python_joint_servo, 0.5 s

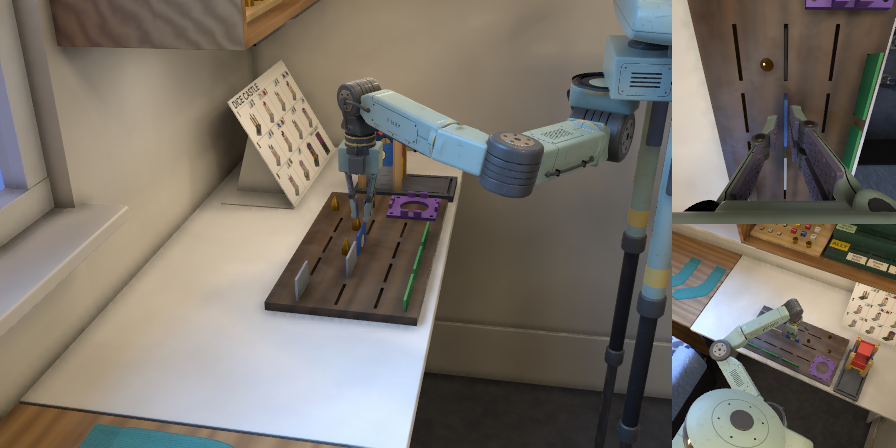R joints -67 95 81 105 82 97 52, 699 114 99, 0 -1 -100, -100 2 0, 14. Torso joints 618. Base. Camera 410 1566 770, 21 -88 -43, -98 -22 -3
arm.servo_j([-1.161, 1.665, 1.417, 1.832, 1.435, 1.689, 0.901])
arm.gripper.move(0.014)
torso.move(0.618)
base.move(0.000, 0.000, 0.000)

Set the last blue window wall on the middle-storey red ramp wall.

arm.servo_j([-1.191, 1.651, 1.435, 1.836, 1.456, 1.678, 0.930])
